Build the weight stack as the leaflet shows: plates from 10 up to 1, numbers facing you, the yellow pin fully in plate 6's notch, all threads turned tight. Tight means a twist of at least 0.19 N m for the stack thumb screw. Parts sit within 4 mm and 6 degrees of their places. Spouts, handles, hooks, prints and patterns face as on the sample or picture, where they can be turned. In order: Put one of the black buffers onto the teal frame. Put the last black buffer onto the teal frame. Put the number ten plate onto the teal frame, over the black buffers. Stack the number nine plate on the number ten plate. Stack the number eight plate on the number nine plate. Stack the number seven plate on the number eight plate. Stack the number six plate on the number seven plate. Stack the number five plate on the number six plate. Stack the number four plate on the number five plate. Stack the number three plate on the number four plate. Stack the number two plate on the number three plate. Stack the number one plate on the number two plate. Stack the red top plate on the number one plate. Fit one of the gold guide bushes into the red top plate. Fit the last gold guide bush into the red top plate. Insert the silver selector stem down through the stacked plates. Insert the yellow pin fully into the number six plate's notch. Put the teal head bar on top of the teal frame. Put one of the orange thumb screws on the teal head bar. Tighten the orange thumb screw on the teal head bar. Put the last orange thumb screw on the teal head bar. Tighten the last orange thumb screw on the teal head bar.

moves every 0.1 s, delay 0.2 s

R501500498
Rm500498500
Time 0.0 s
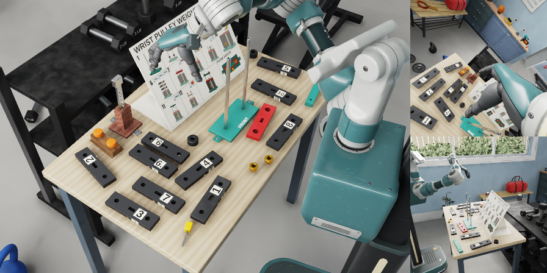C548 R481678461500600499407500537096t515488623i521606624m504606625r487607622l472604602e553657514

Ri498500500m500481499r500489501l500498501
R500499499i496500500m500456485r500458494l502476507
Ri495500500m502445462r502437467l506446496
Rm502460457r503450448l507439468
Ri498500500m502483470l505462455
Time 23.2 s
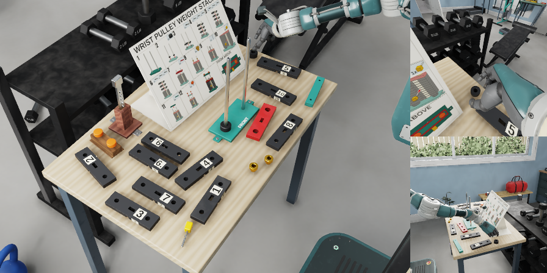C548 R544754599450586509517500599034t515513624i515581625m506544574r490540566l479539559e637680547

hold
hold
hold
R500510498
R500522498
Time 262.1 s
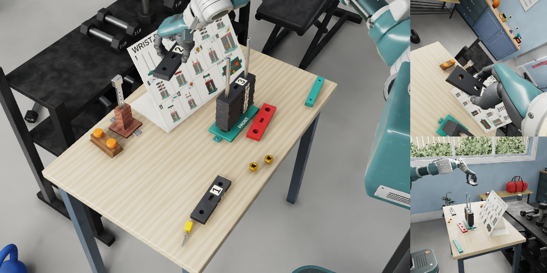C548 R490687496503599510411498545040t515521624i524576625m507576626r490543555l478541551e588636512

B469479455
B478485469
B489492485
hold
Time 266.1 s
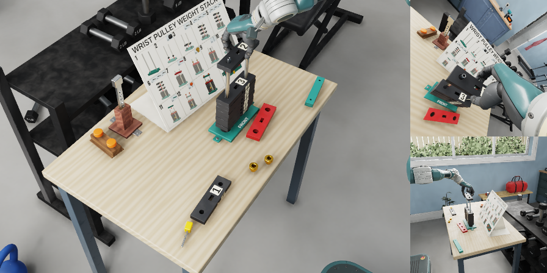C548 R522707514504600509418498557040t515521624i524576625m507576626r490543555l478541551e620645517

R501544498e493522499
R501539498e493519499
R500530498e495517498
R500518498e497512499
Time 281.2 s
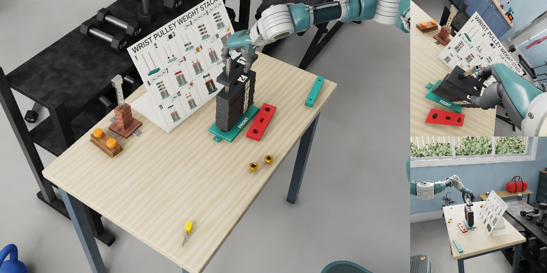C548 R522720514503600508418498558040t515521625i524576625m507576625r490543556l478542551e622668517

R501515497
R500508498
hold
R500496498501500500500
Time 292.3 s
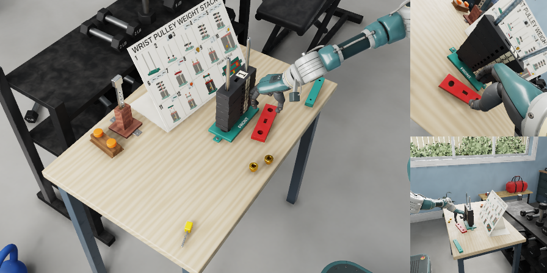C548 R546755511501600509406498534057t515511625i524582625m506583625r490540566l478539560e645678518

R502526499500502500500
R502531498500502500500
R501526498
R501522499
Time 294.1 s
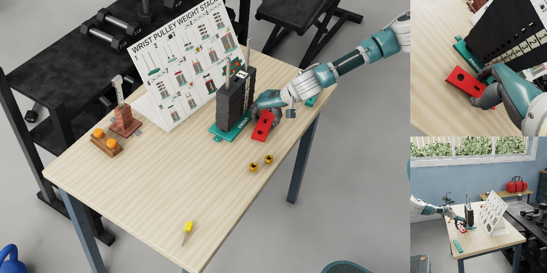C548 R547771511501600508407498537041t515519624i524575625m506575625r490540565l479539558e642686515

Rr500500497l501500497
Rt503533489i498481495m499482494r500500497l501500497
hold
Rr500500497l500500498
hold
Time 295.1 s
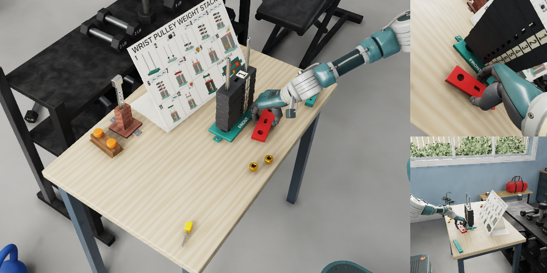C548 R547770511501600508407498537040t515519624i524574625m506574625r490540558l479540552e643685516

R504445495500501500500
R508443492500503500500r500501499l500501499
R510443490500504500500
R508442491501504500500e509478504
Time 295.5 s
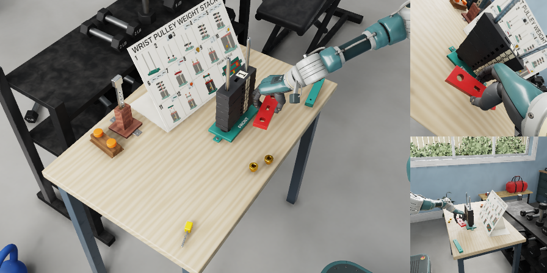C548 R549747509501600509408497539040t515519624i523574625m506574625r490541557l478541551e648675519

R503442493501504499500r499501499e502477504
R497442494500504499500e497478504
R492442497500504500500e492480503
R487443499500504500500e485482502
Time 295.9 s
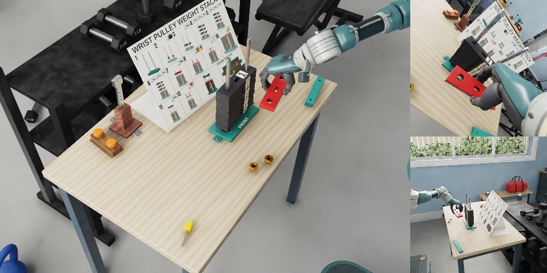C548 R551727507502600509410497544040t515519624i523574625m506574625r490542556l478542551e650666521

R480445502500504499500e478482502
R473449504501504499500e471483501
R467453507501504500500e466482499
R463458509500504500500
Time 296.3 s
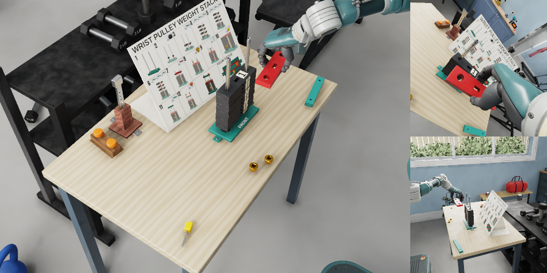C548 R545705507503600509413498549040t515519624i523574625m506574625r489542556l478542551e641659521

R460465512500504500500
R460474512501503500500
R470490508501503500500t502534489r500501500
R483503503
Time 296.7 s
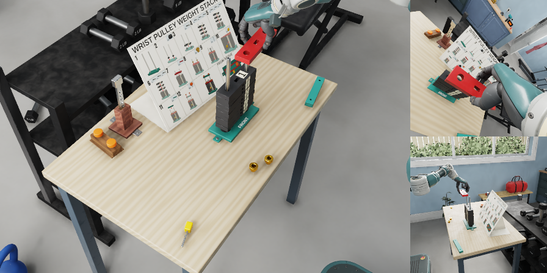C548 R529690512504600509416498554040t515519624i523574625m506574625r489542556l478542551e625653519

R494507500
hold
hold
hold
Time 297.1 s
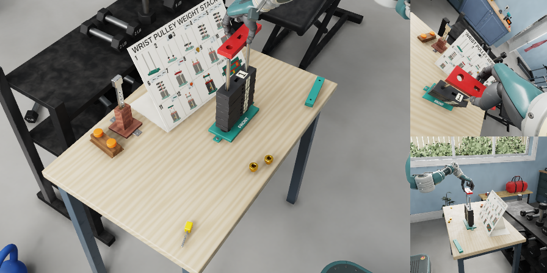C548 R522690514504599509417498555040t515519624i523574625m506574625r490543556l478542551e621654518

R500498498
hold
hold
hold
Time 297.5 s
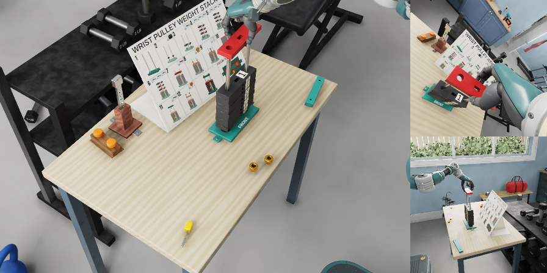C548 R522691514504599510417498555040t515519624i523574625m506574625r490543556l478542551e621654518

R501500498499500501500
R501504499498500502500
R501507499498500502500
R501507499498499502500t501534489
hold
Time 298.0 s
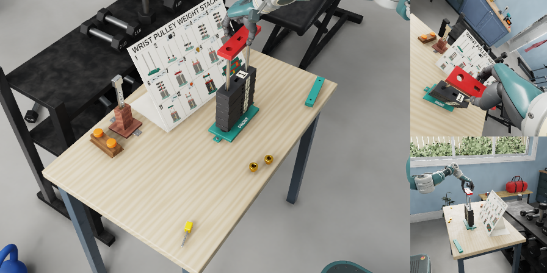C548 R522693514502600507417498555040t515519624i523574625m506574625r490543556l478542551e622656518

hold
R500497497
hold
hold
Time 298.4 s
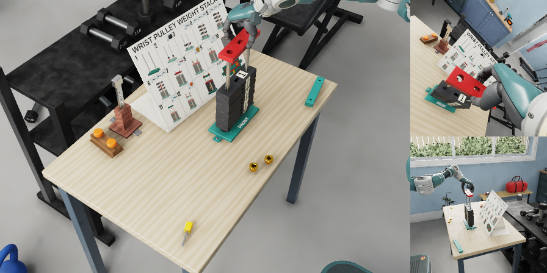C548 R522695514501600506416497555040t514519624i523574625m506574625r490543556l478542551e623657519

hold
R500499499499502500500
R500501499498503500500
R500504499
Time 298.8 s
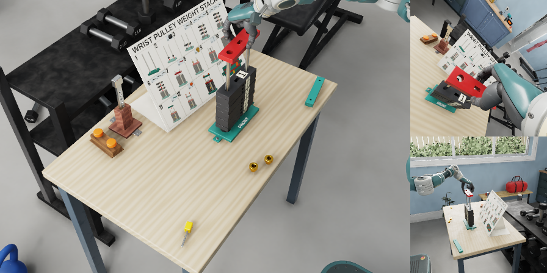C548 R522695514501600506417498556040t514519624i523574625m506574625r490543556l478542551e623657519

R500504498e501502500
R500504498e500499500
R500503498
R501502498
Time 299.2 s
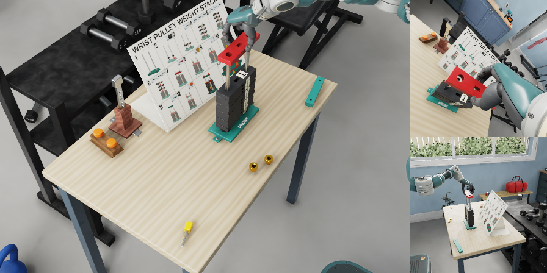C548 R522698514501600504418498557040t514519624i523574625m506574625r490543556l478542551e623658518

hold
hold
hold
hold
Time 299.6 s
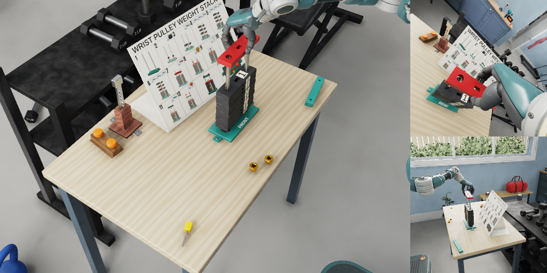C548 R522699514501600504418499557040t514519624i523574625m506574625r490543556l478542551e623658518

R500506498t504534489
R500517498501500500500
R500526498501500499500
R500528498502500499500
R501531498
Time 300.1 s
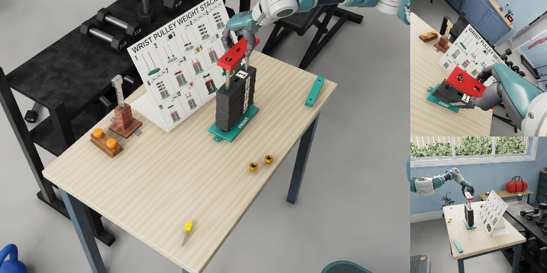C548 R522704514501600505418498557040t514519624i523574625m506574625r490543556l478542551e623661518

R501532498
R501528499e499511498
R500522499e498508498
R500516498e497507498
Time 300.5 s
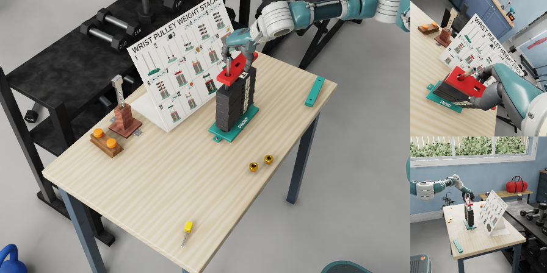C548 R522718514502600506418498557040t514519624i523574625m506574625r490543556l478542551e623667517

R501511497e497507498
R500504498e498503499
Re500500500
hold
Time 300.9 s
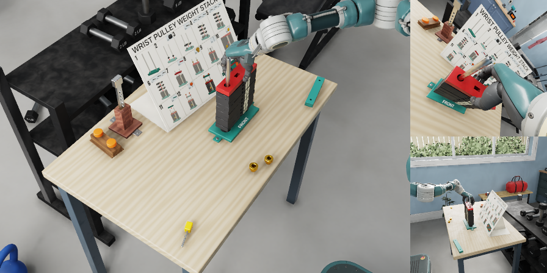C548 R522726514502600506418498557040t514519624i523574625m506574625r490543556l478542551e622669517

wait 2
R501494498
R501492498
hold
R501496497
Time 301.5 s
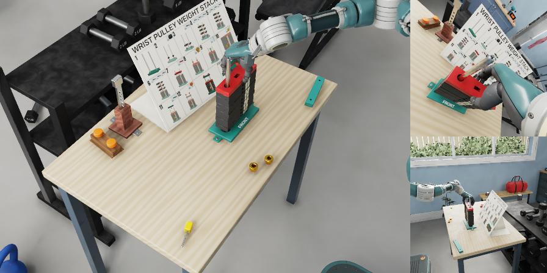C548 R522725514502600506418498557040t514519624i523574625m506574625r490543556l478542551e622669517

R501500497
R500502498
hold
hold
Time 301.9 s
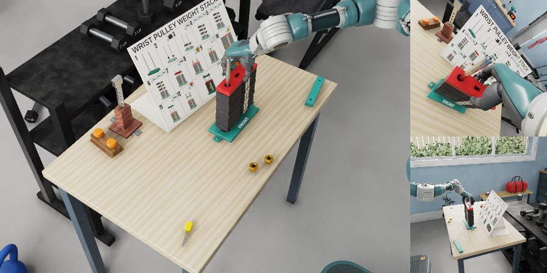C548 R522725514502600506418498557040t514519624i523574625m506574625r490543556l478542551e622669517

R501498498
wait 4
R500500499t502526493i499486497m500487496
Rt501509499i500495499m500495499
Rt500499500i500501500m500501500
Rt500499500i500502500
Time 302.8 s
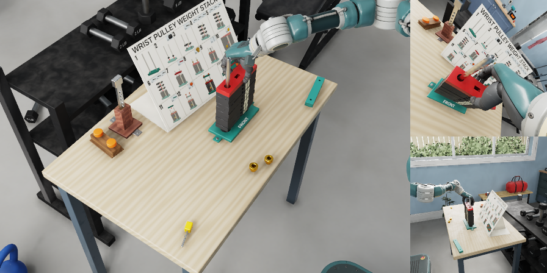C548 R522726514502600506418498557040t514519624i523574625m506574625r490543556l478542551e622670517

Rt500499500i500502500m500502500
Rt500499500i500502500m500502500
Rt500494500i500505500m500506500r500499501l500499501
Rt500491500i500509500m500509500r500500503
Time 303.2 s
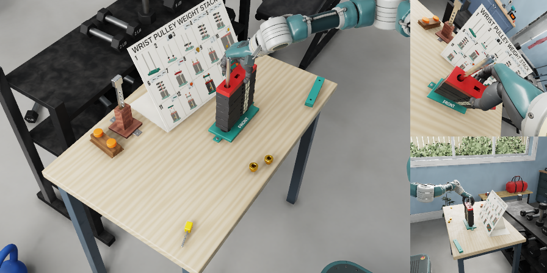C548 R522726514502600506418498557046t514516624i524577625m506577626r490543556l478542551e622670517

Rt501493500i500506500m500506500r500499505l501498505
Rt501497500r500499503l501499503
R501499498r500498506l501499506
Rt500501500
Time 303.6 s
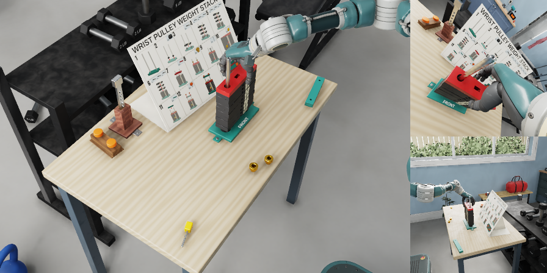C548 R522726514502600506418498557061t515508625i524584626m506584626r490542560l478540555e622670517

Rr500499504l500499504
Rr500500502
hold
Rr500500501
R500498499
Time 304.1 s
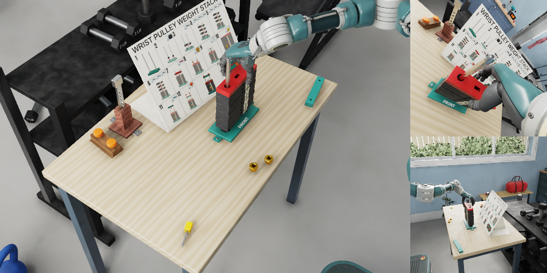C548 R522726514502600506418498557060t515509625i524584626m506584626r490540566l478539560e622670517

R500489499
R500478499
R500468498
R501462498
R501458498e498480502
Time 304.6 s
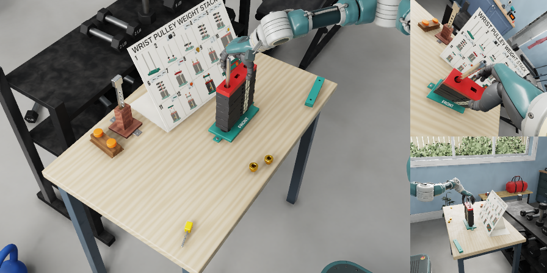C548 R522718514502600506418498557060t515509625i524584626m506584626r490540566l478539560e622667517

R500457499e499479502
R500463499e498482501
R501473498
R500485498
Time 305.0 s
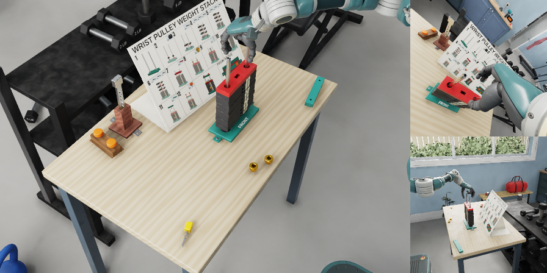C548 R522700514502600506418498557060t515509625i524584626m506584626r490540566l478539560e622659518

hold
R500499499
hold
hold
